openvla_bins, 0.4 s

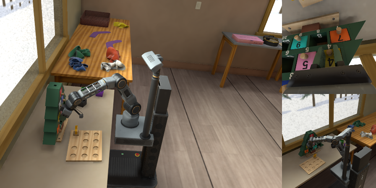R -543 164 1709, -57 72 40, 6 52 -85, 26. Base. Camera 1261, 13 -85 -51

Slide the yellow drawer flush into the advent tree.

131 124 127 128 127 127 69 128 128 128
